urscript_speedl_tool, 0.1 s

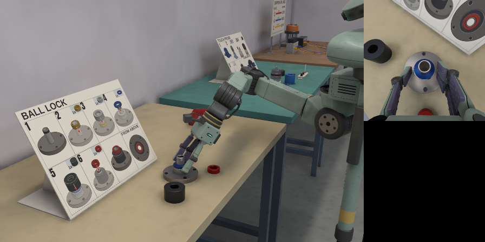R 7 519 1117, -54 83 -14, -25 0 97, 58. Base. Camera 1423, 0 32 95, 100 0 0

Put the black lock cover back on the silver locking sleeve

speedl(in_tool([0.055, -0.001, -0.083, -0.02, 0.08, -0.01]), a=5)
rq_move(91)
set_base([0.000, 0.000, 0.00])
